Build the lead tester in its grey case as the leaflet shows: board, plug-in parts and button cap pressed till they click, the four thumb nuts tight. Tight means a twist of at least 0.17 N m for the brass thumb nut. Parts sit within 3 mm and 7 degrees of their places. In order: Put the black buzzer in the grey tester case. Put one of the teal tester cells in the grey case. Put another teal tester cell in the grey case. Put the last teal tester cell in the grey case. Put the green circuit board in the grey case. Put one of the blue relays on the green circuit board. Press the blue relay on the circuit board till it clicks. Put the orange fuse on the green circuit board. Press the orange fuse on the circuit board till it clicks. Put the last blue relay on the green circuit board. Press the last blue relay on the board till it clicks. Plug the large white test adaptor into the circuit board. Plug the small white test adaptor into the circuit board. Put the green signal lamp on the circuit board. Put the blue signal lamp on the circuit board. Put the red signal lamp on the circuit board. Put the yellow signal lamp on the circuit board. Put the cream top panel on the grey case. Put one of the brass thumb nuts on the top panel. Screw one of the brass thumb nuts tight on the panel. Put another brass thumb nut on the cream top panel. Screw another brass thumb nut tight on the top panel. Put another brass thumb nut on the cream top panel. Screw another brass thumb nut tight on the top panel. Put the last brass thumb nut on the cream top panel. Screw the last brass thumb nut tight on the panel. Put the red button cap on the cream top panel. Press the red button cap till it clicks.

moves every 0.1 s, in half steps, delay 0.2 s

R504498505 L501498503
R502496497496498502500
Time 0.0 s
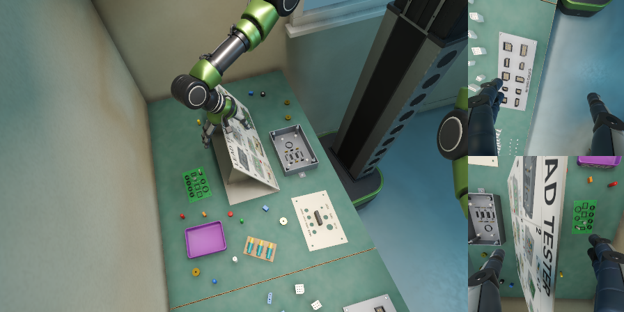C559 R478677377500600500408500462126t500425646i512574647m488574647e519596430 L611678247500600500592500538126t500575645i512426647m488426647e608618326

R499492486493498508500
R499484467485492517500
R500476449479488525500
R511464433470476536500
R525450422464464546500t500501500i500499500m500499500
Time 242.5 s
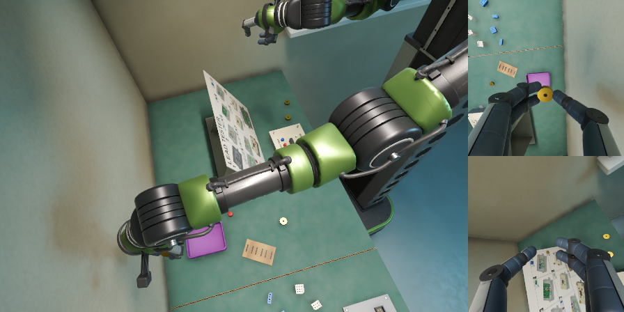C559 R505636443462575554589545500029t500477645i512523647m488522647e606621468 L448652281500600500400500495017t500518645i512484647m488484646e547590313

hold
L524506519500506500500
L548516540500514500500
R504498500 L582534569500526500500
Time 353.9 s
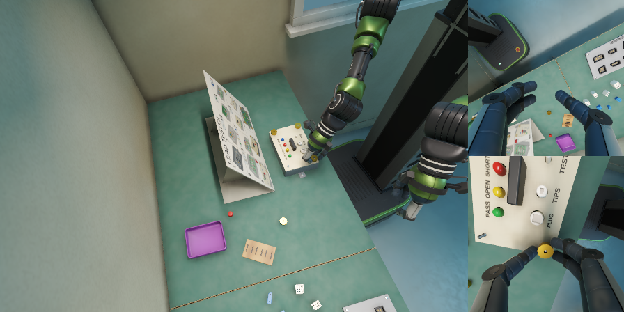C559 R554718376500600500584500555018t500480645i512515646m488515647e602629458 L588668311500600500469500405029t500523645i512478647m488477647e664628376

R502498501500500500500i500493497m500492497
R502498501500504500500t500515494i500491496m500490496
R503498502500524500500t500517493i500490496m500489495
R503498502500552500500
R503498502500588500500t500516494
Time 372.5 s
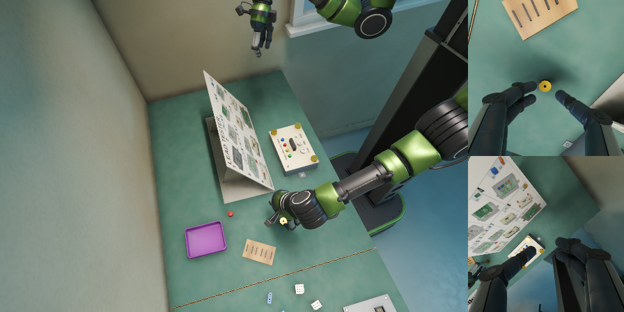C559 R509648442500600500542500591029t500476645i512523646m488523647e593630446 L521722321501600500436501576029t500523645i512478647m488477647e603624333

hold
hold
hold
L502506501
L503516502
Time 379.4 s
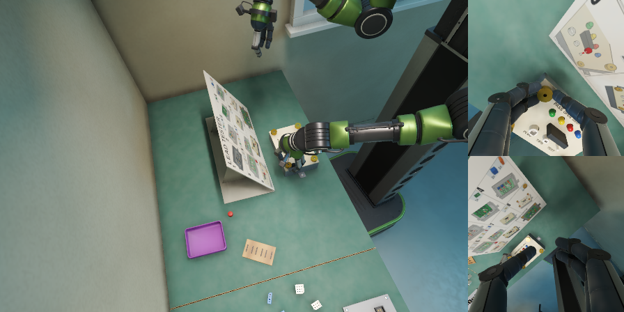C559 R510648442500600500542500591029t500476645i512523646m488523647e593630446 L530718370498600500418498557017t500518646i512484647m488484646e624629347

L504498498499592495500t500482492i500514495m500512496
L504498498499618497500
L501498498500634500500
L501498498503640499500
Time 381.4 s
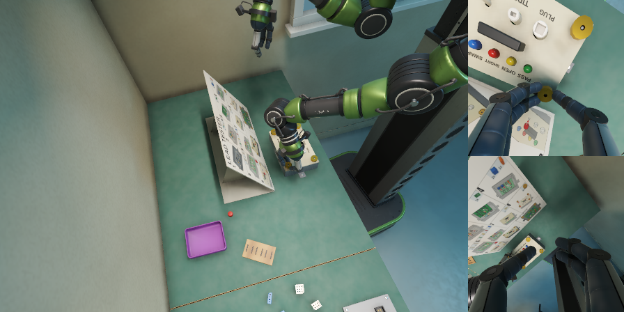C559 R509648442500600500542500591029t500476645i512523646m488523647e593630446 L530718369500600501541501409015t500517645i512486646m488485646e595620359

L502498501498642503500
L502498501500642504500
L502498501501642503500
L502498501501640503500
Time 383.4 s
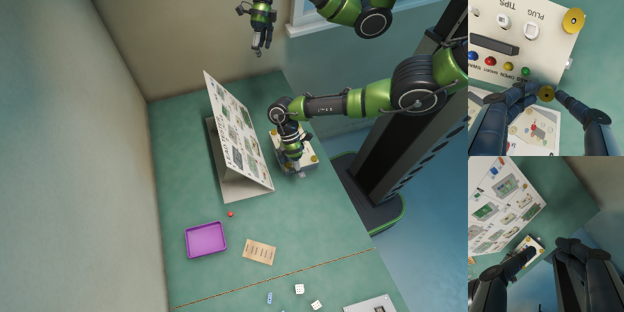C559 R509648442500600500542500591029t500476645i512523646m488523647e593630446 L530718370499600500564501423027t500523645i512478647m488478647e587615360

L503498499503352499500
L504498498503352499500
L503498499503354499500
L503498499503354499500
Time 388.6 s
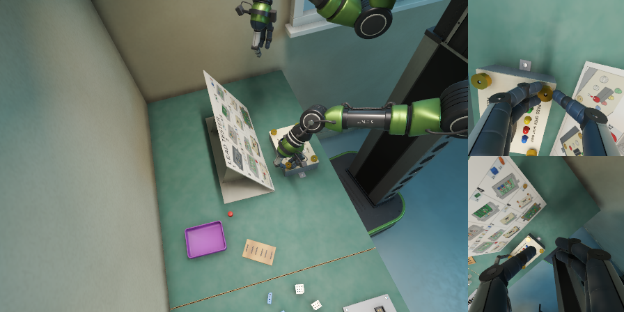C559 R509648442500600500542500591029t500476645i512523646m488523647e593630446 L530718370501600499404501474015t500518645i512486647m488486646e622629349

L502498501500378500500t500503500i500496500m500497500
L500498500500360500500t500503500i500496500m500496500
L500498500497352501500
L500498500497352501500i500497500m500497500
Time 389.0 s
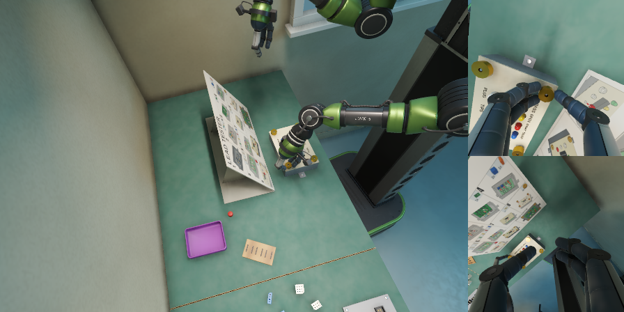C559 R510648442500600500542500591029t500476645i512523646m488523647e593630446 L530718370501600501428501431022t500522646i512483647m488483646e614627353

L501498498498352499500i500497500m500498500
L501496498499352497500m500498500
L501496498499352497500
L503496499499352497500
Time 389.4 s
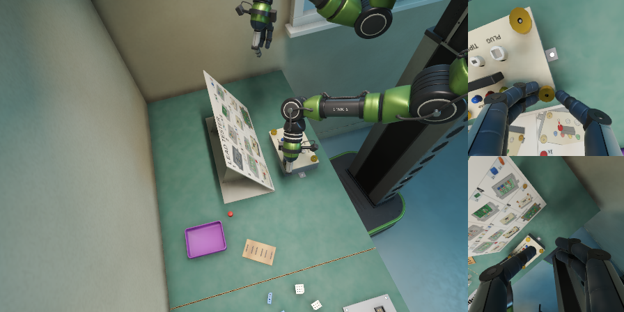C559 R509648442500600500542500591029t500476645i512523646m488523647e593630446 L530719370499600501508501400027t500523646i512479647m488480646e598621359

L504496498501352498500m500499500
L504496498501352498500
L504496498504352498500
L503496499504352498500
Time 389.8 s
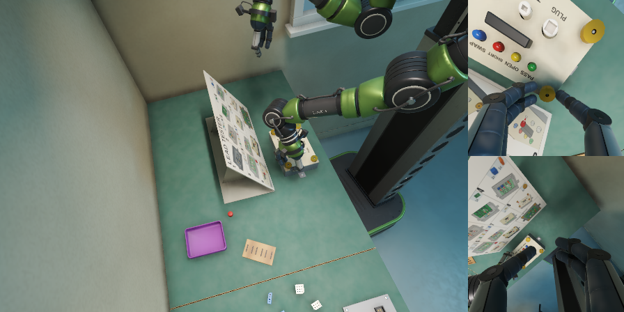C559 R509648442500600500542500591029t500476645i512523646m488523647e593630446 L529718370498600500582501442028t500523646i512478647m488479646e584614359

L504498500503352499500
L503498499503352499500
L504498500503352499500
L503498499503352502500
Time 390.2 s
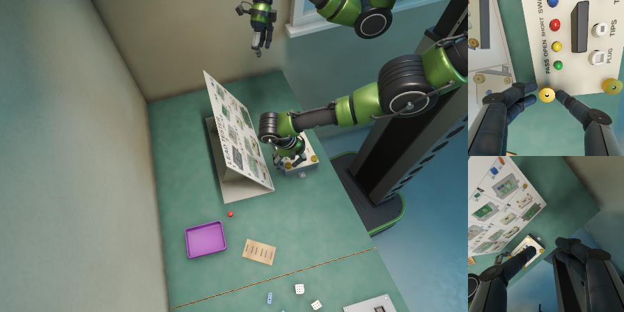C559 R509648442500600500542500591029t500476645i512523646m488523647e593630446 L530718369499600499597501526028t500523646i512478647m488478646e586616353

L503498499503350502500
L503498499503350502500
L503498499503350502500
L502498501501352503500
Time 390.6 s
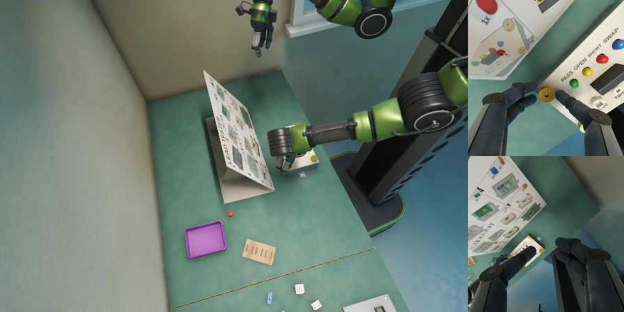C559 R509648442500600500542500591029t500476645i512523646m488523647e593630446 L530718369500600499542501591028t500523646i512478647m488478646e601624347

L502498501501354503500
L501498503500366504500
L500498500501378505500
L500498500500390504500t500494500i500505500m500507500
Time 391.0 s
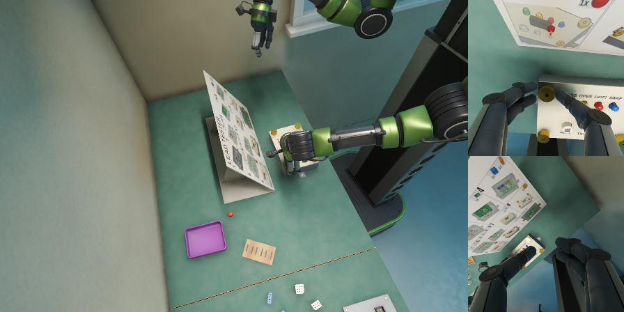C559 R510648442500600500542500591029t500476645i512523646m488523647e593630446 L530718369502600499457502590028t500523646i512478647m488478646e617628347

L500498500500402504500m500510500
L499496502500424504500t500499500i500505500m500505500
L501498503500454504500i500505500m500505500
L502498501501480503500i500505500m500501500
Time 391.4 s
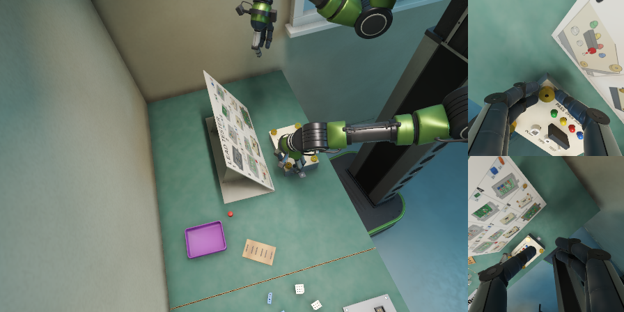C559 R509648442500600500542500591029t500476645i512523646m488523647e593630446 L530718369502600500412502547020t500521646i512482647m488484647e624629347

Lt500492497i500503498m500505498
L500498500t500486495i500507496m500509496
L500498500t500484494i500509496m500511496
hold
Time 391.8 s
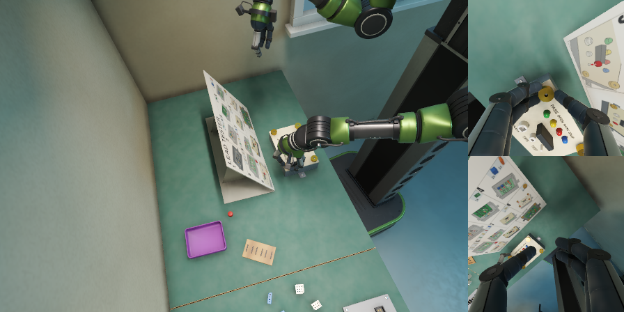C559 R510648442500600500542500591029t500476645i512523646m488523647e593630446 L530718369500600500406500534017t500520645i512485646m488486647e624629347

Lm500511496
L503496499i500510496m500512495
Lt500486495
Lm500513495
Lt500485494
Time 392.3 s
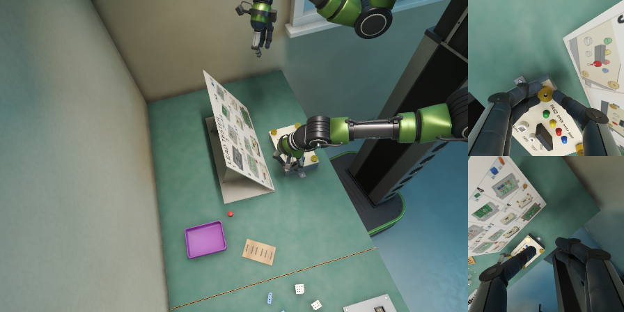C559 R509648442500600500542500591029t500476645i512523646m488523647e593630446 L530718369500600500406500534015t500518645i512486646m488486646e624629347

Li500511496
hold
L503496499500504500500t500484494m500514495
L503496499500524500500
L503496499500552500500
L503496499500580500500
L503496499500600500500
L501496498502614501500
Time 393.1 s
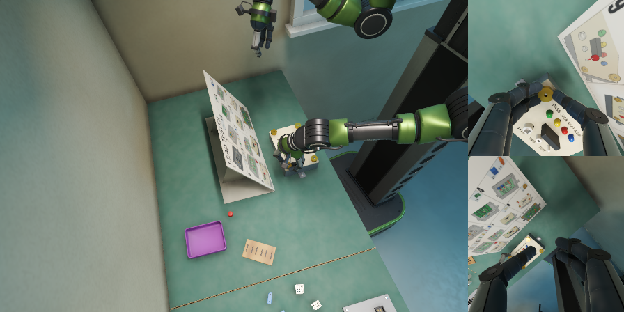C559 R509648442500600500542500591029t500476645i512523646m488523647e593630446 L530718369501600499417501556015t500518645i512486646m488486646e623629347

L501498498502628501500
L501496498502640501500
L501496498503646499500
L501496498501648498500
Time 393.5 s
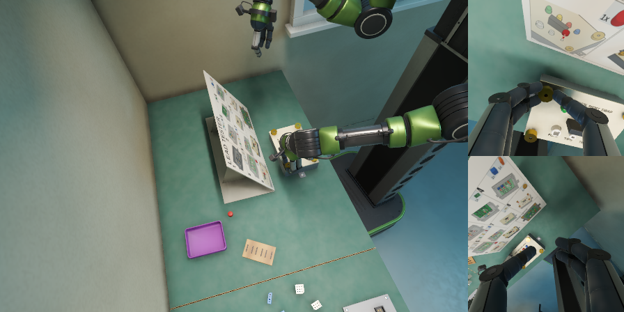C559 R509648442500600500542500591029t500476645i512523646m488523647e593630446 L530718369500600499474501597015t500518645i512486646m488487646e613627347

L500496500501648498500
L500496500501650498500
L501496498501650498500
L501496498499650497500
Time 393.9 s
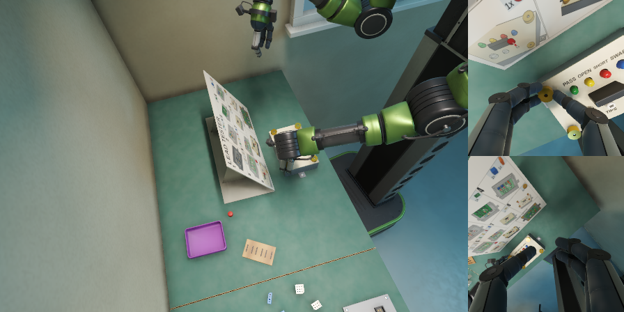C559 R509648442500600500542500591029t500476645i512523646m488523647e593630446 L530718369499600500558501581015t500518645i512486646m488487646e596622348

L500496500498648499500
L500496500498648499500
L500496500498648499500
L500496500498650499500
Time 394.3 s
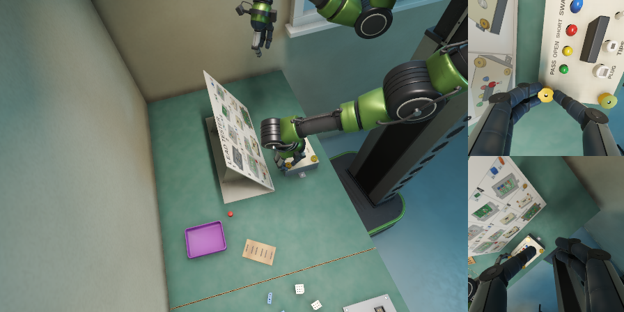C559 R509648442500600500542500591029t500476645i512523646m488523647e593630446 L530718369499600501600501507015t500518645i512486646m488487646e583614354

L500496500498650499500
L500496500497650501500
L500496500497648501500
L502496501496648502500
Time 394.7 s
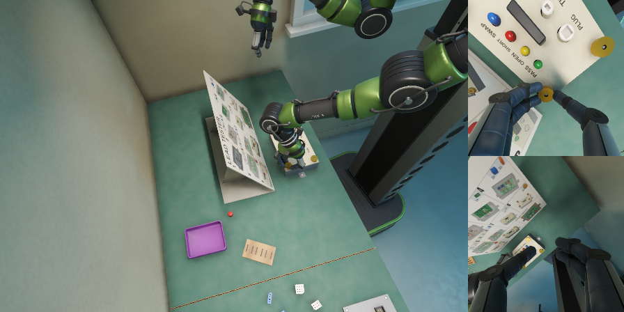C559 R509648442500600500542500591029t500476645i512523646m488523647e593630446 L530718369500600502569501428015t500518645i512486646m488487646e587615360

L502496501498650503500
L502496501498650503500
L500496500499650502500
L502496501499650502500
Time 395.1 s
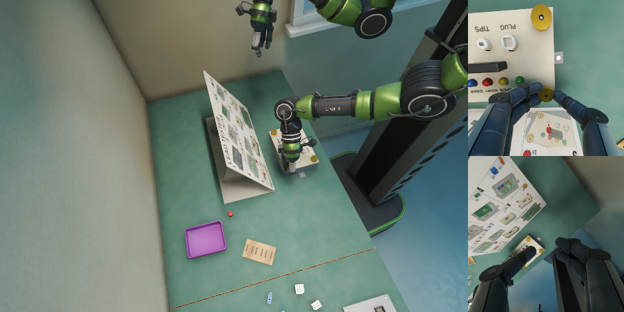C559 R509648442500600500542500591029t500476645i512523646m488523647e593630446 L530718369501600501489501401015t500518645i512486646m488487646e603623358

L502496501501650503500
L503496499500642504500
L503496499500620504500
L501496498500580504500t500489496i500506498m500508497
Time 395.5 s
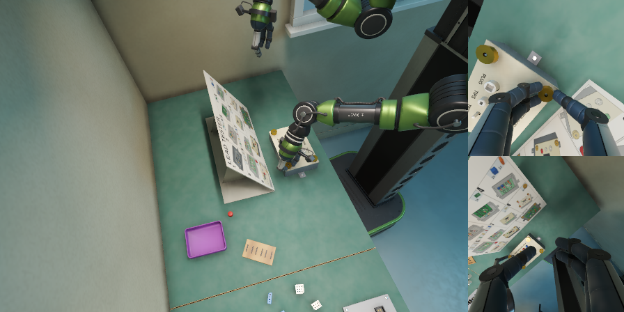C559 R509648442500600500542500591029t500476645i512523646m488523647e593630446 L530718369502600500417502445015t500518645i512486646m488487646e618628351

L500496500500518504500t500498500i500501500m500502500
L502496501501456503500t500501500i500499500m500499500
L502498501502404501500t500503500i500498500m500498500
L500498500500372500500t500503499i500496499m500497499
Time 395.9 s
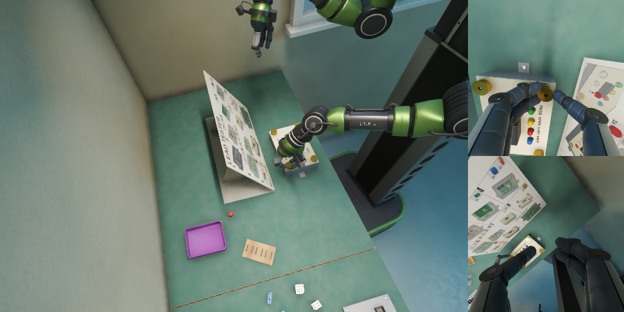C559 R510648442500600500542500591029t500476645i512523646m488523647e593630446 L530718370501600500406501466018t500520646i512485646m488485647e621629350

L501500498499358502500t500503500i500496500m500496500
L500498500497352501500i500497500m500497500
L503498499498352499500t500501500i500497500m500495500
L501496498499352497500
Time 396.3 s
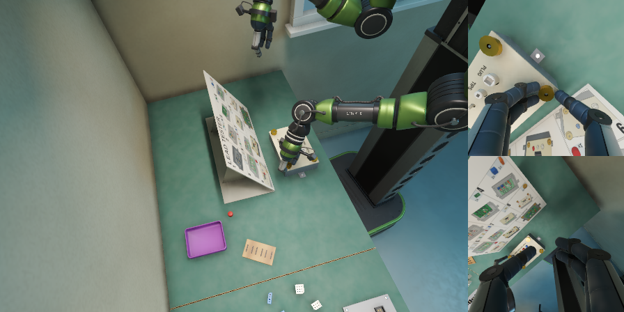C559 R509648442500600500542500591029t500476645i512523646m488523647e593630446 L530718370500600501458501409025t500523645i512481646m488482647e610626355

L502496497499352497500t500499500i500498501
L503496499499352497500i500498501
L503498499499352497500
L504498498499352497500
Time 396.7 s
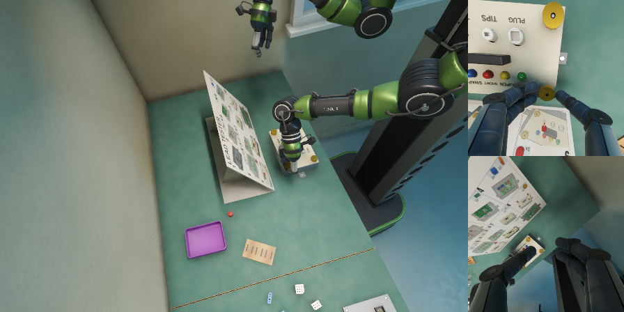C559 R509648442500600500542500591029t500476645i512523646m488523647e593630446 L529718370499600501544501410027t500523645i512479647m488478647e593619360

L504496498502352497500
L504496498504352498500
L505498499503352499500
L505498499503352499500
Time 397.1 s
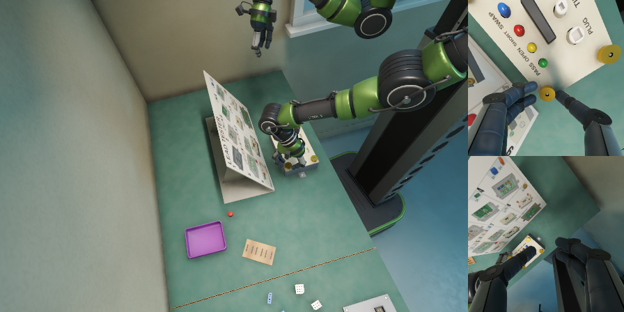C559 R509648442500600500542500591029t500476645i512523646m488523647e593630446 L529718369499600500597501476028t500523646i512478647m488478647e582613357

L504498500503352499500
L503498499503352499500
L503498499502352501500
L503500499502352501500
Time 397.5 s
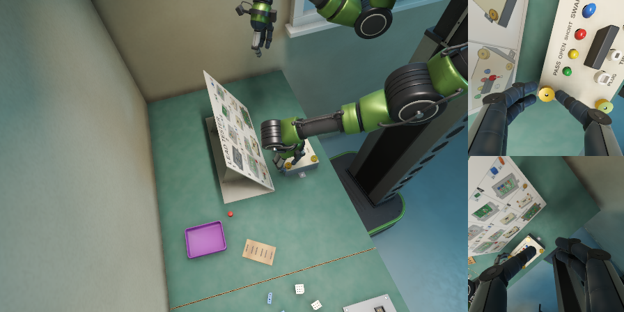C559 R509648442500600500542500591029t500476645i512523646m488523647e593630446 L530718369500600499580501560028t500523646i512478647m488478647e590618350

L503498499502352501500
L503498499502352504500
L503498499501352503500
L503500499500356504500
